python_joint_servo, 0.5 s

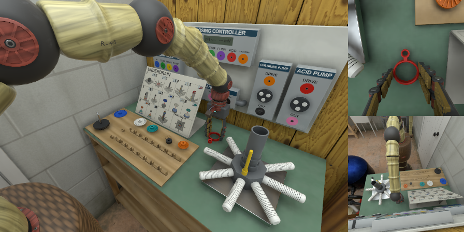R joints 17 56 26 47 0 50 -5, 766 -227 24, 1 -1 -100, 22 98 0, 58. Torso joints 289. Base. Camera 112 -348 571, 73 39 -56, 45 -89 -3
arm.servo_j([0.300, 0.976, 0.458, 0.819, -0.002, 0.871, -0.079])
arm.gripper.move(0.058)
torso.move(0.289)
base.move(0.000, 0.000, 0.000)

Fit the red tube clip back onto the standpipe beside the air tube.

arm.servo_j([0.310, 0.813, 0.447, 0.907, -0.002, 0.957, -0.089])
arm.gripper.move(0.050)
